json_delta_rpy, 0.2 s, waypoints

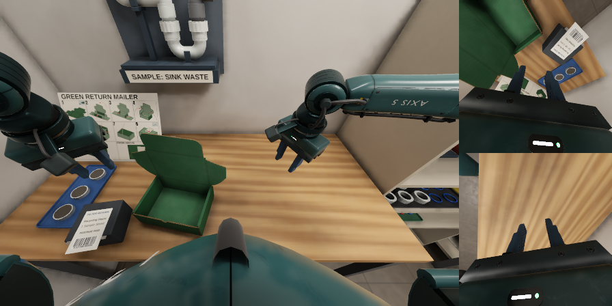R 401 -158 215, 10 4 -99, 82 56 10, 40. L 330 303 270, 20 11 -97, -51 86 0, 40. Base. Head 0 45. Camera 111 0 539, 71 0 -71, 1 -100 0

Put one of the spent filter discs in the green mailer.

{"right": {"position": {"x": 0.1, "y": -0.1, "z": 18.8}}, "left": {"position": {"x": -0.1, "y": 0.0, "z": 18.9}}, "base": {"forward": 0.0, "left": -0.1, "turn_left": 0.0}}
